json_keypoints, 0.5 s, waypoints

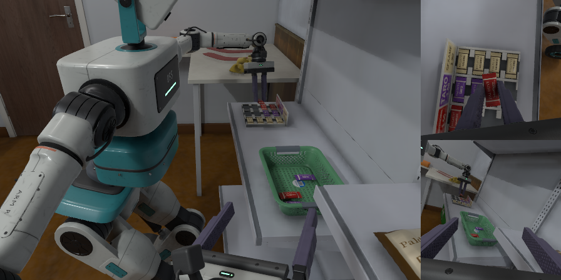R 399 -338 250, 30 95 -7, 92 -27 27, 128. L 392 572 94, 10 -27 -96, -92 -39 1, 27. Base. Camera 364 -694 589, -14 86 -50, 99 16 -1
{"right": {"points": [363.1, -452.0, 258.8, 331.0, -317.7, 230.4, 467.6, -358.2, 270.5]}, "left": {"points": [379.3, 604.4, 208.9, 370.0, 562.9, 94.2, 413.3, 581.5, 93.6]}, "base": [0.0, 0.0, 0.000]}

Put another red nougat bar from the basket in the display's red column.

{"right": {"points": [362.9, -452.0, 258.8, 331.1, -317.6, 230.4, 467.6, -358.3, 270.5]}, "left": {"points": [372.1, 694.3, 175.2, 355.7, 658.2, 60.0, 397.4, 664.9, 59.7]}}
